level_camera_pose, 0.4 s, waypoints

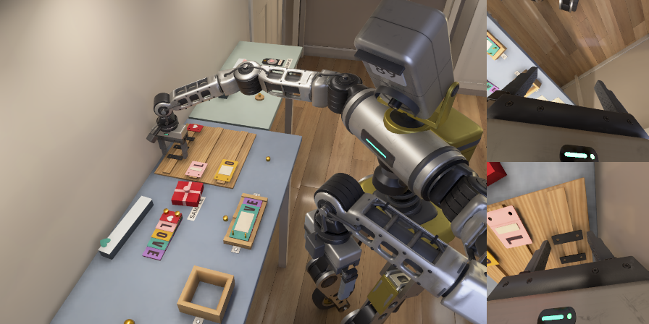R -290 919 1037, 0 100 0, -96 0 29, 70. L 128 684 416, 0 100 0, 40 0 -92, 110. Base. Camera 952, -3 68 73, 100 5 0
R427730509500600500404500529070 L532671354500600500540500408110 B500500500

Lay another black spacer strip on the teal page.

R427731509500600500404500529070
